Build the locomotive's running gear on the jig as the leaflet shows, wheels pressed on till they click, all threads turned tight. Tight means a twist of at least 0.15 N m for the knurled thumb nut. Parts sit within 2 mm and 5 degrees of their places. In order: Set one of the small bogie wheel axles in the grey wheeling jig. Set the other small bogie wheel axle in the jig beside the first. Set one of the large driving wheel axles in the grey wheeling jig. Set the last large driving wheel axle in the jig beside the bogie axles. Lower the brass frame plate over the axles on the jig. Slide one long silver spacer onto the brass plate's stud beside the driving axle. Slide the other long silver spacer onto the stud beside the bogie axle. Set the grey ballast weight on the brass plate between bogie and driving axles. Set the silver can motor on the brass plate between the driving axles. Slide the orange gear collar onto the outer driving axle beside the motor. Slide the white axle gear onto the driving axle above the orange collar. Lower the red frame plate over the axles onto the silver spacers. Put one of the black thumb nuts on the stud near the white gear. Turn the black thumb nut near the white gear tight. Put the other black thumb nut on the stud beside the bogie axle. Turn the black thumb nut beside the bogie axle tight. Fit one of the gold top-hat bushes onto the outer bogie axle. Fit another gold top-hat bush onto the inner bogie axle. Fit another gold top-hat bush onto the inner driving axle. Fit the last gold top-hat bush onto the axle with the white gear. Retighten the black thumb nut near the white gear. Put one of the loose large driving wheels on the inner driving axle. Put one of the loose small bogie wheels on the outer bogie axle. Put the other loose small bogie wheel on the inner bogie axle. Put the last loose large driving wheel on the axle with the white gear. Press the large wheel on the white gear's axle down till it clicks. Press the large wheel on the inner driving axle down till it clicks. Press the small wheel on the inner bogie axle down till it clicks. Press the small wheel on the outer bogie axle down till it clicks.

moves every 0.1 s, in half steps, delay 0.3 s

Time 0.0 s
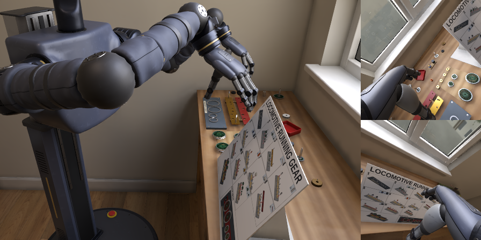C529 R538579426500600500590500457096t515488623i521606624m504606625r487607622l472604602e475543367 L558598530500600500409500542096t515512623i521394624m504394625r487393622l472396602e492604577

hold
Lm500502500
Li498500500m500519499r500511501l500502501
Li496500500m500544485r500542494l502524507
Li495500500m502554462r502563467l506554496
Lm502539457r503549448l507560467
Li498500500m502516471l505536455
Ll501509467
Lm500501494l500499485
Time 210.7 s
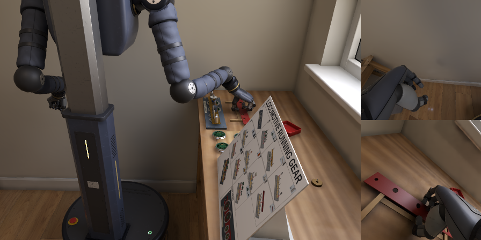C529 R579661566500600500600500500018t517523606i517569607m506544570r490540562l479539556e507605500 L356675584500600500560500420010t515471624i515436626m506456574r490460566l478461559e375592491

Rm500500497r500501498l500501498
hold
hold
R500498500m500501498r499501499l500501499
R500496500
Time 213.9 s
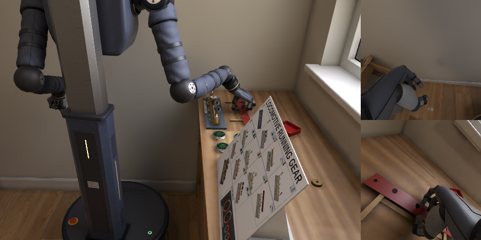C529 R579660566500600500600500500018t517524606i517570608m506544565r490542558l478541553e507605500 L356675584500600500560500420010t515471624i515436626m506456574r490460566l478461559e375592492

Rt499496500m500500506r500499506l501497503
Rm500500506l501498505
Rm500500505r500500504l500500504
hold
Rm500500502r500500502l500500502
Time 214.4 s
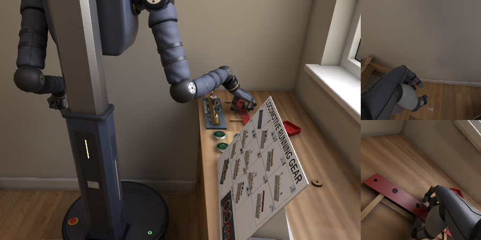C529 R579660566500600500600500500029t516517607i516577608m506544568r490541560l478540554e507605500 L356675584500600500560500420010t515471624i515436626m506456574r490460566l478461559e375592492

Rr500500502
Rm500500501l501500501
hold
R500498500i500501500l500500501
R500490500t500503500i500498500m500500499l500500501
R500480500t500501500i500499500m500499500
R500464500t500503500i500497499m500500499r500500499l500500499
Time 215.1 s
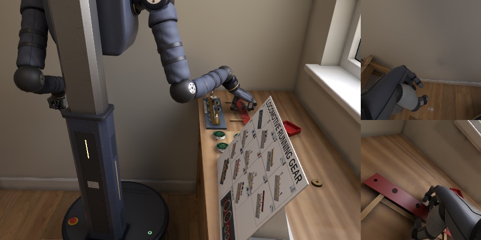C529 R579660566500600500600500500029t516516607i516578608m506544574r490541566l479539559e507605500 L356675584500600500560500420010t515471624i515436626m506456574r490460566l478461559e375592492

R500454500t500499500i500500499m500500501r500499500l501500500
R500460500e512492493
R500472500i500501500
R500486500
hold
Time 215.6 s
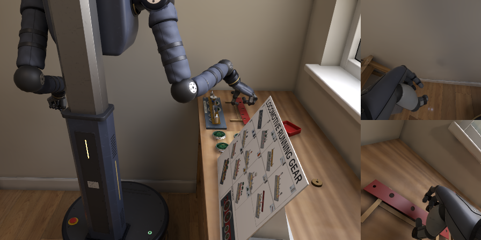C529 R579652566500600500600500500027t516518607i516576607m506543574r490540566l479539559e508604499 L356675584500600500560500420010t515471624i515436626m506456574r490460566l478461559e375592492

hold
R499500498
R499500498500498500500
hold
hold
R500510500
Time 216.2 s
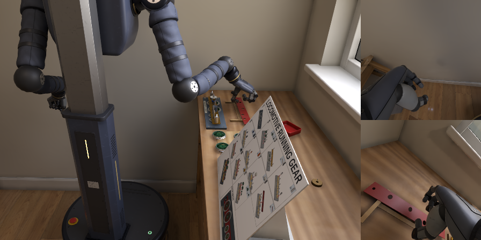C529 R579650566500600500600500500028t516517607i516576607m506543575r490540566l479539560e509603498 L356675584500600500560500420010t515471624i515436626m506456574r490460566l478461559e375592492

R500522500500498500500
R500538500
R500546500
R498542500
R500528500
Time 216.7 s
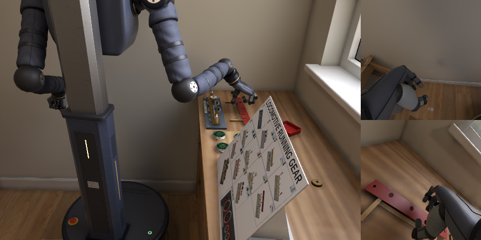C529 R579653566500600500600500502028t516517607i516576607m506543575r490540566l479539560e509603498 L356675584500600500560500420010t515471624i515436626m506456574r490460566l478461559e375592492

R500514500
hold
hold
hold
Rt501506499i500495500
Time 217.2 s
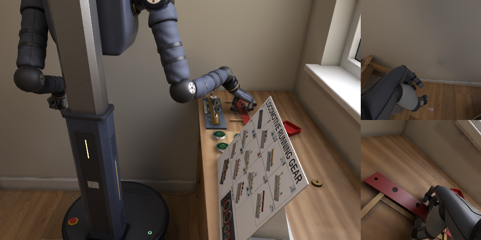C529 R579661566500600500600500502028t516517607i516576607m506543575r490540566l479539560e507604499 L356675584500600500560500420010t515471624i515436626m506456574r490460566l478461559e375592492

hold
Rt501504500i501495501
Rt500502500i500495500
Ri500499500
Rt499498500i500498499m500500499
Rt500502499i501495498m500500497r500501498l500500498
Rt501506498i502491497r500500497l500500497
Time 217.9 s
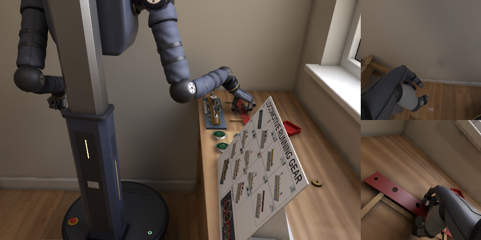C529 R579661566500600500600500502020t516522606i517571608m506543575r490540566l479539560e507604499 L356675584500600500560500420010t515471624i515436626m506456574r490460566l478461559e375592492

Rt501507498m500500497r500500497
Rt501509498i502490497m500500497r500500497l500500497
Ri501490497m500500497r500500497
Rm500500497r500500497l501501498
Rm500500497r500500497l501501498
Rt500506498i501491497m500500497l500501498
Rt500503499i501495499m500500497r499501498
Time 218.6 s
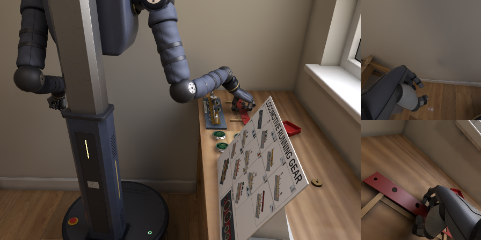C529 R579661566500600500600500502017t517524606i518569608m506544569r491540561l479539555e507604499 L356675584500600500560500420010t515471624i515436626m506456574r490460566l478461559e375592492

Rt500502499m500501499r499502500
Rm500500501l500500501
hold
Ri500495499m500500503r500500502l500500502
R498504500
R498502500
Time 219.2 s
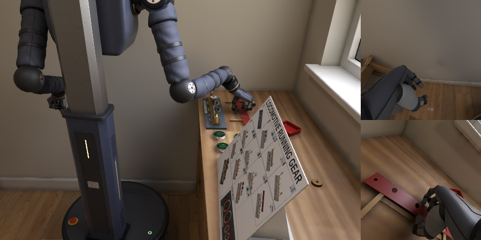C529 R579660566500600500600500502017t517524606i517568608m506544566r490541559l478541554e507604499 L356675584500600500560500420010t515471624i515436626m506456574r490460566l478461559e375592492

R500498500
R500492500
R500486500
R500478500
R500474500e508494492
R500472500e510494492
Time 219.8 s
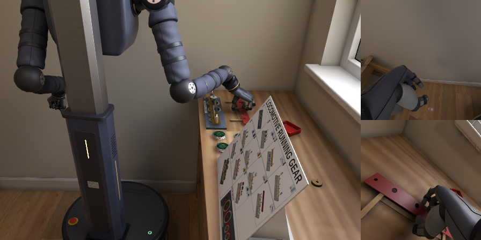C529 R579660566500600500600500502017t517524607i517568608m506544568r490541561l478541555e507604499 L356675584500600500560500420010t515471624i515436626m506456574r490460566l478461559e375592492

R500478502
hold
R500496500
hold
hold
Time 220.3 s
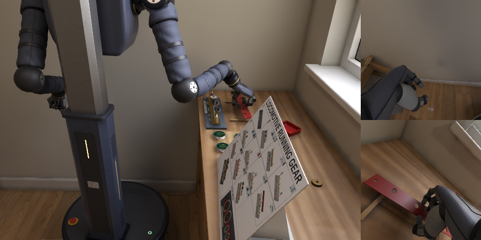C529 R578654566500600500600500502017t517524607i517568608m506544568r490541561l478541555e509603498 L356675584500600500560500420010t515471624i515436626m506456574r490460566l478461559e375592491

R500486500
R500472500
R500450500
R494434501
R464438497500500498500
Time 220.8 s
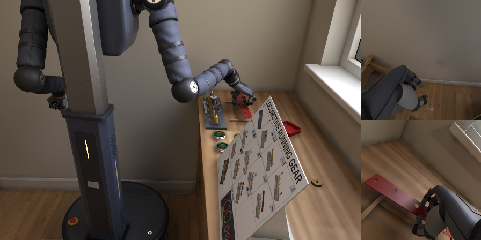C529 R579652566500600500600500502017t517524607i517568608m506544568r490541561l478541555e509603497 L356675584500600500560500420010t515471624i515436626m506456574r490460566l478461559e375592491

R430454493501502496500e467498476
R408474490501502496500e447500471
R398488490501502496500e440500469
R395502491501502496500e454488460
R403510493e475478457
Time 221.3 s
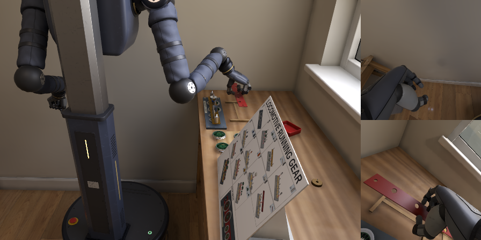C529 R569638565502600501600498501017t517524607i517569608m506544568r490541561l478541555e507602494 L356675584500600500560500420010t515471624i515436626m506456574r490460566l478461559e375592492

R432522494500500498500e494480466
R462528495e494490480
R484520498502500500500e496496493
R494508501
hold
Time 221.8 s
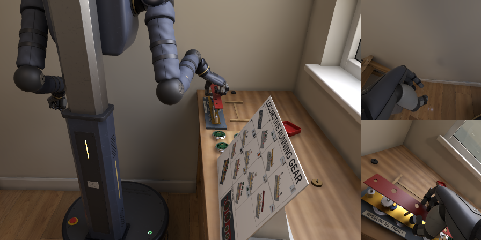C529 R545641563506600501600494500017t517524607i517568608m506544568r490541561l478541555e497599484 L356675584500600500560500420010t515471624i515436626m506456574r490460566l478461559e375592492

hold
hold
R502504500
R504510499
R502512499
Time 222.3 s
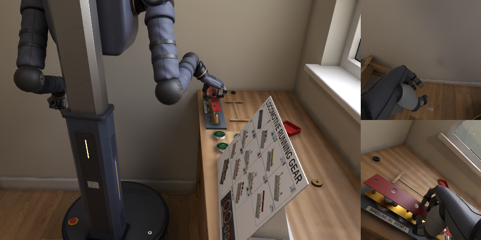C529 R544643563505600502600495500017t517524607i517569608m506544568r490541561l478541555e496598483 L356675584500600500560500420010t515471624i515436626m506456574r490460566l478461559e375592492

R500512500
hold
hold
hold
R500500500
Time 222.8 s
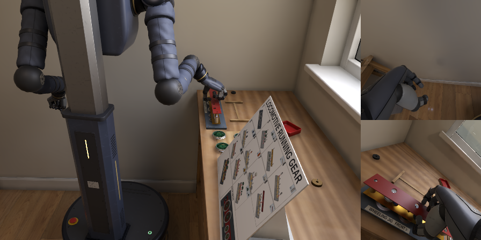C529 R545646563505600502600495500017t517524607i517569608m506544568r490541561l478541555e495599483 L356675584500600500560500420010t515471624i515436626m506456574r490460566l478461559e375592492

R500502500502500499500
R500502500
R499504498
R500506500
R500508500
R500506500i501495497
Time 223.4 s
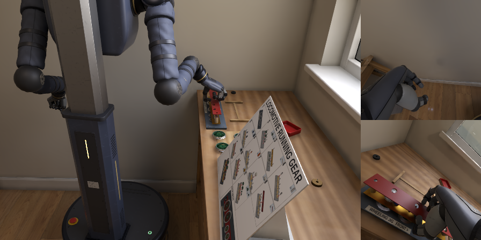C529 R545647563506600503600494500017t517524607i517569608m506544568r490541561l478541555e495599483 L356675584500600500560500420010t515471624i515436626m506456574r490460566l478461559e375592492

hold
R500502500
hold
hold
hold
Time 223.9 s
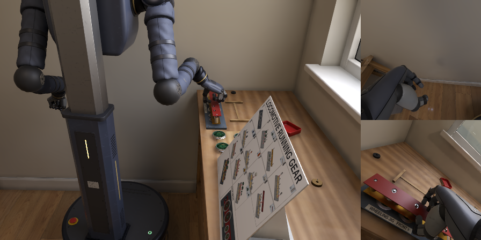C529 R545648563506600503600494500017t517524607i517569608m506544568r490541561l478541555e494599483 L356675584500600500560500420010t515471624i515436626m506456574r490460566l478461559e375592492

hold
R498498500497502503500
hold
R500502500
R500506500
R500508500
